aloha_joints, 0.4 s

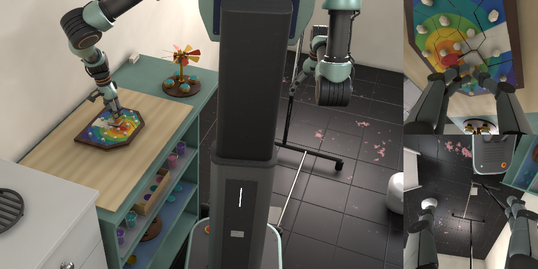R joints -29 2 127 2 -99 -89, 258 -242 969, 0 0 -100, 0 100 0, 126, tips 0 -75 146, 12 74 147, -12 74 147. L joints -44 56 86 73 -46 -147, 175 505 862, 0 -17 -98, 68 73 -13, 3, tips 0 12 146, 12 -11 148, -12 -6 146. Torso joints 931. Base. Camera -1249 35 1955, 77 7 -63, 10 -100 1
[-0.760, 0.974, 1.506, 1.269, -0.806, -2.560, 0.02, 0.000, 0.012, 0.146, 0.012, -0.011, 0.148, -0.012, -0.006, 0.146, -0.503, 0.033, 2.224, 0.030, -1.721, -1.550, 1.00, 0.000, -0.075, 0.146, 0.012, 0.074, 0.147, -0.012, 0.074, 0.147, 0.931, 0.000, 0.000, 0.000]

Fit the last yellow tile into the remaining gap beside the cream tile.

[-0.759, 0.966, 1.499, 1.273, -0.797, -2.557, 0.00, 0.000, 0.008, 0.144, 0.012, -0.004, 0.145, -0.012, -0.006, 0.146, -0.504, 0.034, 2.224, 0.030, -1.721, -1.550, 1.00, 0.000, -0.075, 0.146, 0.012, 0.074, 0.147, -0.012, 0.074, 0.147, 0.931, 0.000, 0.000, 0.000]
